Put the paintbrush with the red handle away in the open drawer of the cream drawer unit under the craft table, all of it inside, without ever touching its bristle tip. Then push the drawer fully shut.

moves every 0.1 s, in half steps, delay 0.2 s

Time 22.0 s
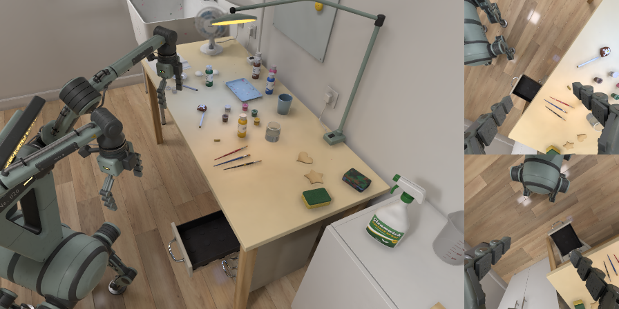C544 R434680394500600500533500594116e371634339 L451678505500600500533500594116e402632437

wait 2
L500500503
L497502506501502501500
L494504511503504503500e511508500
L493504516504506504500e517512500
L493506521504506507500e518514504
L490506524506508508500e521516504
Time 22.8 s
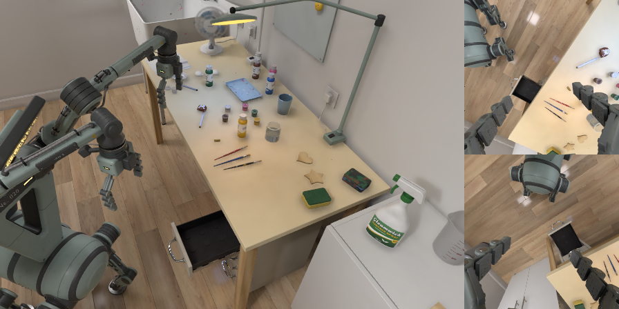C544 R434680394500600500533500594116e371634339 L451679506499600501535499594116e403632437

L489506528507510510500e524520504
L486506531509510511500e527522504
L483506534509512514500e530526504
L481504537510514515500e534530505
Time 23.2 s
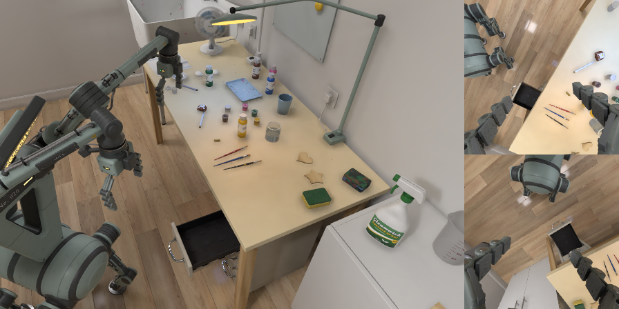C544 R434680394500600500533500594116e371634339 L449680512493600506541498591116e408636438

L479502538509514517500e535534507
L476500539510516518500e537538508
L475498540512518522500e538542507
L472494540512518525500e541548509
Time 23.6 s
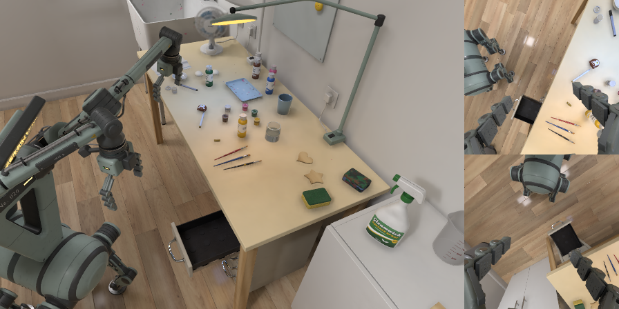C544 R434680394500600500533500594116e371634339 L445681520483598513550497587116e415642439

L471490539510518530500e541552512
L469486537509520531500e540556514
L471480533509522534500e540562514
L472474529509520537500e538566515
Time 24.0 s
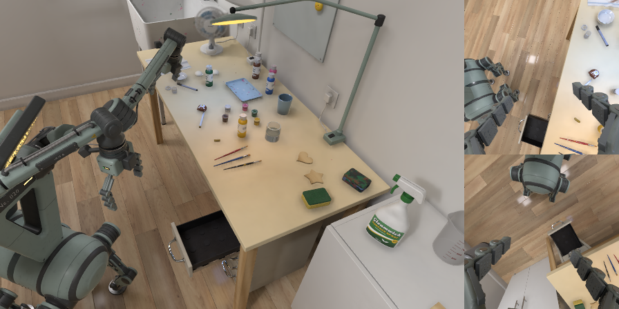C544 R434680394500600500533500594116e371634339 L438679529468591524562501579116e423652441

L475470523508520541500e538570518
L476464519506520545500e536574521
L480458512505518547500e533578526
L485452504503518545500e527582527
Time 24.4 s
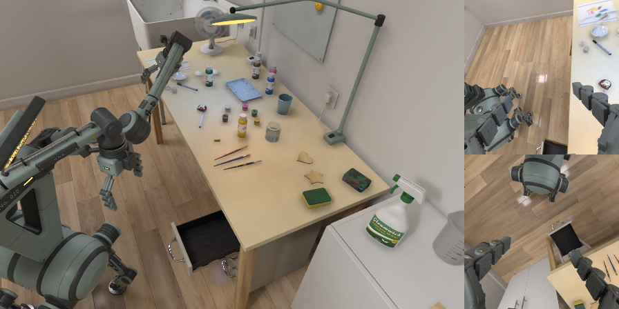C544 R434680394500600500533500594116e371634339 L432674535449578536572515568116e432666445

L490448502503518542500e522578529
L494446497505516538500e517574537
L500446494508514532500e513566541
L504444493509516525500e508556541
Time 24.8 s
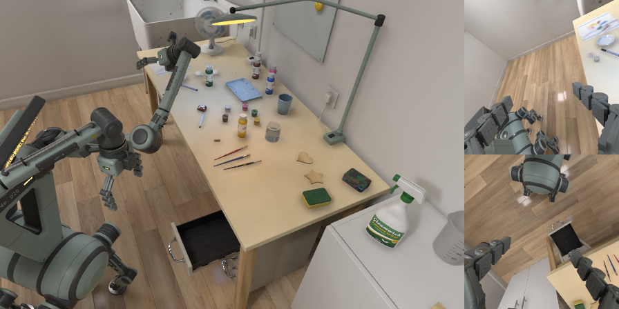C544 R434680394500600500533500594116e371634339 L429663536432556547572537558116e438683451

L508442491512518520500e505544541
L514442491514520517500e502538541
L521442487514524517500e501534545
L529440481516526521500e498532548
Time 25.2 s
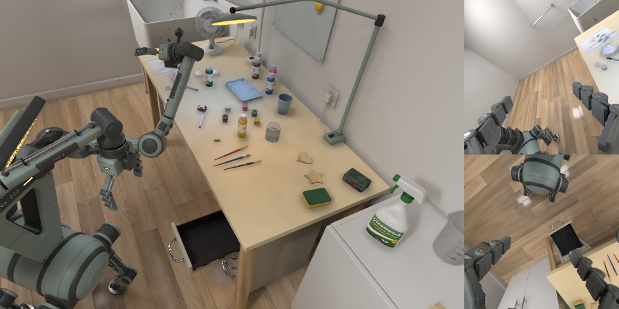C544 R434680394500600500533500594116e371634339 L430651535430539560571548552116e440695459

L536440474519526527500e495534548
L546446467520526531500e494532550
L555452458522524538500e492530551
L559458451525518541500e488532552
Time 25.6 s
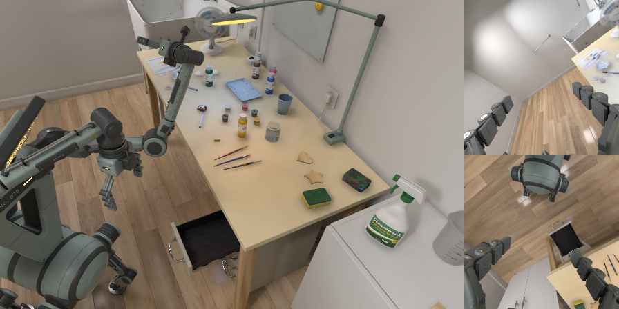C544 R434680394500600500533500594116e371634339 L436637530438520576572554544116e440702469

L553466446532508539500e485526561
L536472443543494531500e476528577
L509478445561480515500e466524595
L481486445578470495500e458516604
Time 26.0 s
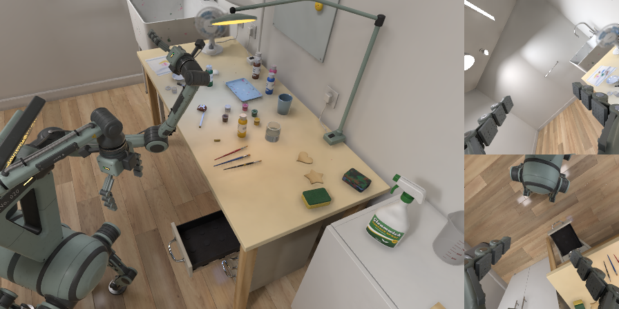C544 R434680394500600500533500594116e371634339 L448628520448487584560565547116e437708481

L462494444592468480500e448504608
L457506438604470476500e439498605
L462522435611476480500e433490600
L474540432616480490500e428484594
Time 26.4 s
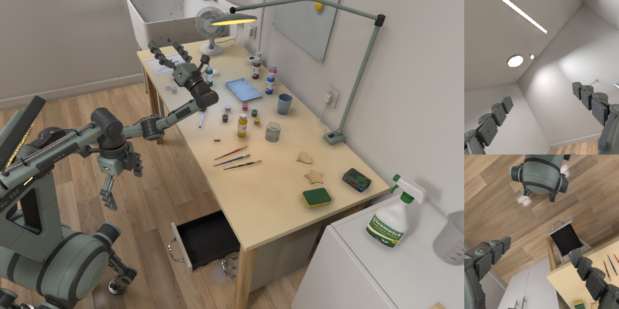C544 R434680394500600500533500594116e371634339 L447625507434448554546528584116e428712503

L485560429619482501500e423478587
L495584428618478508500e422472577
L500604425606472508500e432468562
L506614425586466497500e445474542
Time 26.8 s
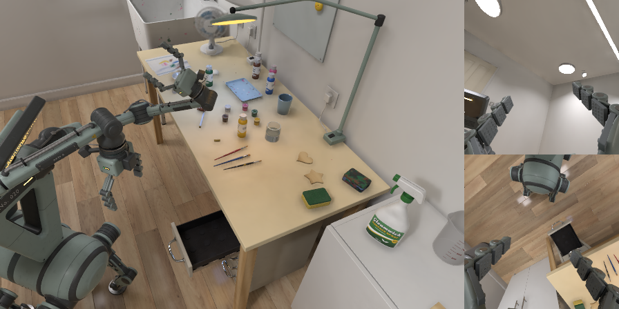C544 R434680394500600500533500594116e371634339 L441634492426434489533450580116e413709524

L509614428563462481500e471484522
L510610432545464460500e487486510
L512606436533470446500e503486500
L516600443525476435500e510488496
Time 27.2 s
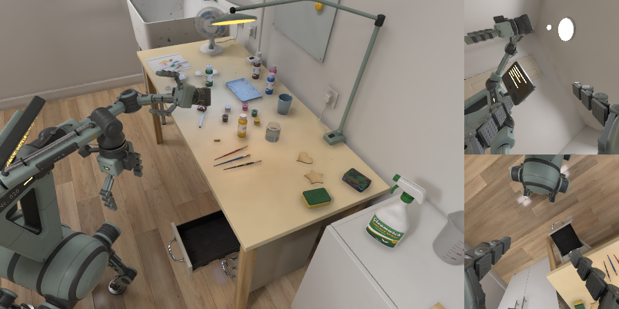C544 R434680394500600500533500594116e371634339 L442658476436459435517410540116e401704534

L521596450519484429500e513488493
L524592461516492426500e515488493
L528588471517500425500e515488493
L531582483519506426500e514486488
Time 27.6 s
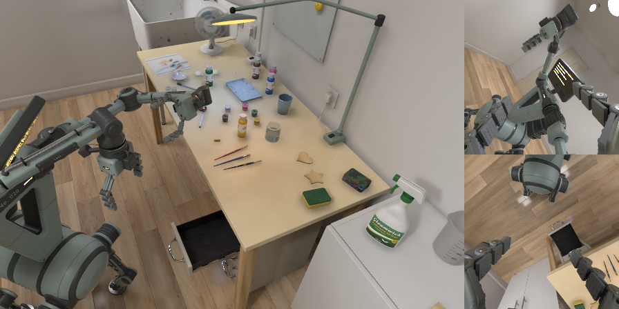C544 R434680394500600500533500594116e371634339 L446680464441502419468408521116e402701533

Re501498499 L537574494517510428500e511482491
L541570504517516430500e510482490
L543562511522520435500e508484491
L546554519523522436500e507484493
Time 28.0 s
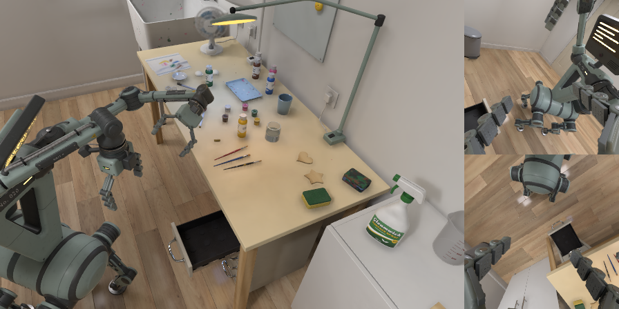C544 R434680394500600500533500594116e371634339 L453699460451543424423437514116e405698531

L547544526525526440500e508482491
L547538532525528446500e508484491
L549528536526528450500e507482493
L549520539526530453500e507482493
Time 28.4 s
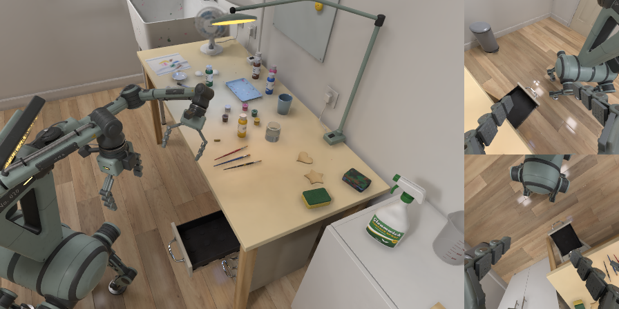C544 R434680394500600500533500594116e371634339 L463711464468574441405477523116e408694528

L547512540528530457500e507484493
L546506542529530461500e503482494
L543500542531528466500e503482494
L540494542529526470500e503484494
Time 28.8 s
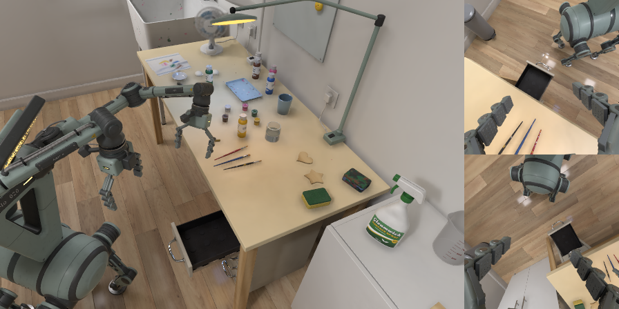C544 R434680394500600500533500594116e371634339 L473716472486592462410504543116e409691527

L536490541528526474500e501484496
L534486539527524476500
L532482536527522478500
L527482535525520483500
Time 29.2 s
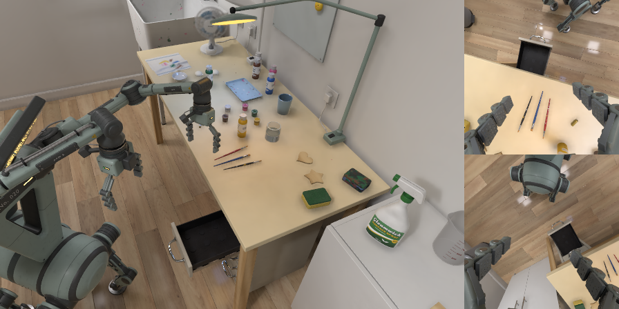C544 R434680394500600500533500594116e371634339 L483715481503599484423512563116e410687525

L524480532522518486500
L522480527521516487500e500486497
L519482524520514488500e500486497
L516482521517512491500e500490497
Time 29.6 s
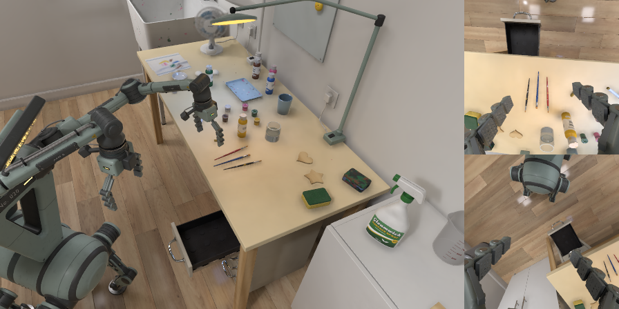C544 R434680394500600500533500594116e371634339 L489710489516599501436509576116e411685525

L512484520515510493500e499492499
L510486515511508494500
L509490511510506496500
L506494508
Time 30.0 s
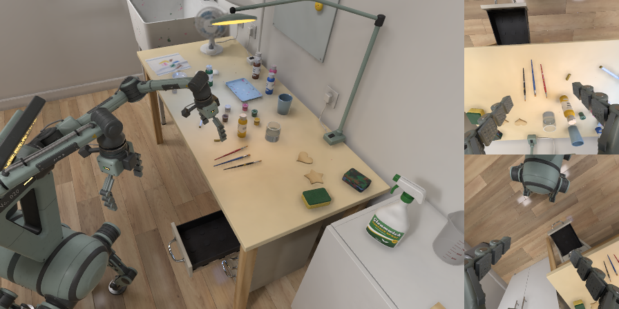C544 R434680394500600500533500594116e371634339 L493706494523596512444503583116e410682524

hold
L500500500501500499500
L500500500
hold
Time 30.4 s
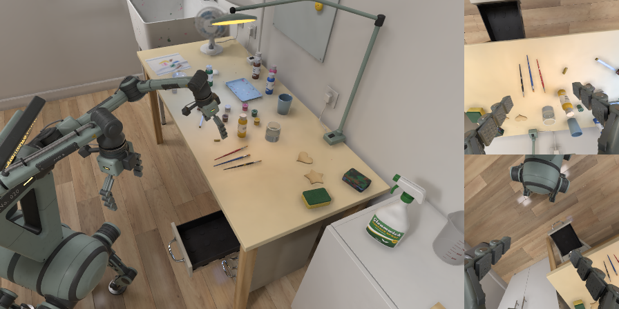C544 R434680394500600500533500594116e371634339 L494705496526595516446500584116e410682524

hold
L513516507500500500460
L524534512500500500460
L536550518500500500460
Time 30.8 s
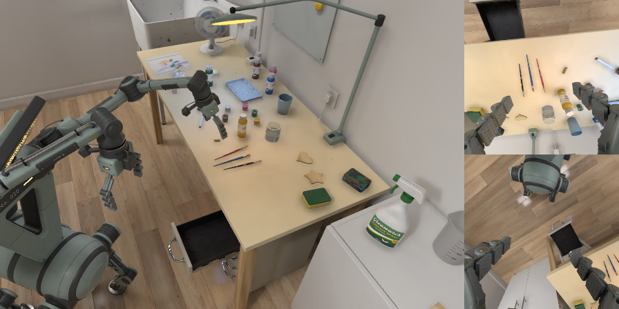C544 R434680394500600500533500594116e371634339 L494705496526595517447500585116e410682524

L541556521
L544558521
L543558519500500500460
L537550516500500500460
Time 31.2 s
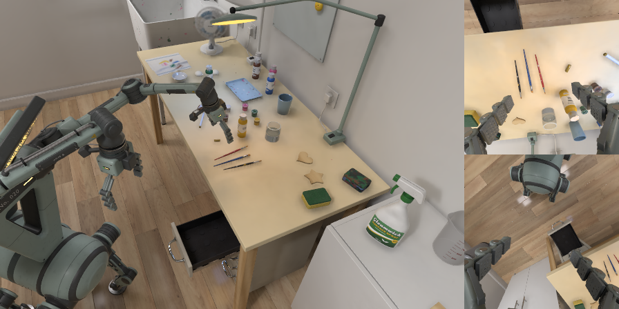C544 R434680394500600500533500594116e371634339 L501715499526595517446500584110e412684523

L527536512500500497462
L516518507
hold
L500500500
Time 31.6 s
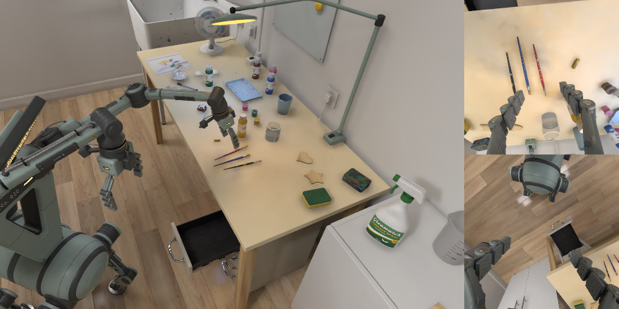C544 R434680394500600500533500594116e371634339 L509726503525595516446500584074e415687521

hold
hold
hold
L509516506500500500482
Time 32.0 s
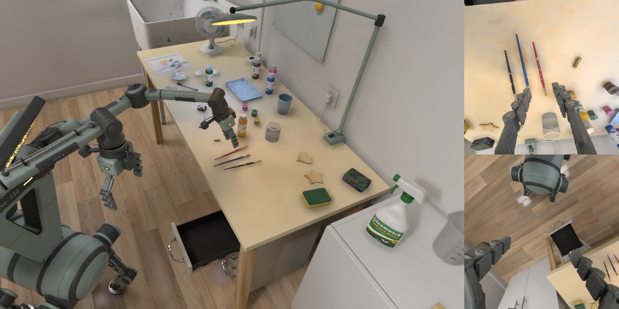C544 R434680394500600500533500594116e371634339 L510726503526595516446500584046e415687521

L517534511
L520544514
L517542511
L510540507
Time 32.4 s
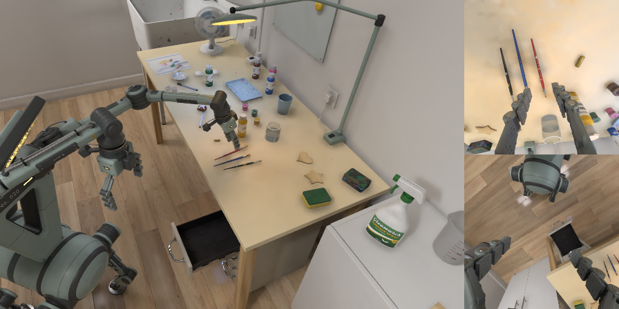C544 R434680394500600500533500594116e371634339 L512731505526595516446500584042e416688520

L506536503
L503532503
L501524501
L500514500
